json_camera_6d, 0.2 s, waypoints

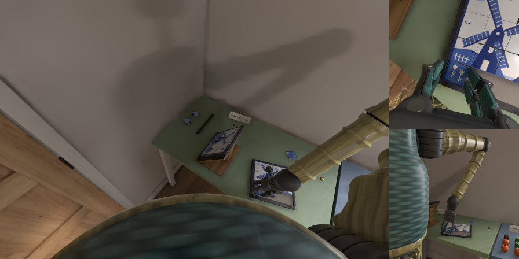R 334 312 835, -16 48 86, 95 32 0, 56. Camera 883, 0 -64 -77
{"arm": {"position": [0.334, 0.312, 0.835], "rotation": [0.281, -0.814, 0.508, 0.946, 0.324, -0.003], "gripper": 0.056}}

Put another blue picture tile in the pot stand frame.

{"arm": {"position": [0.335, 0.311, 0.834], "rotation": [0.280, -0.815, 0.507, 0.946, 0.324, -0.003], "gripper": 0.056}}
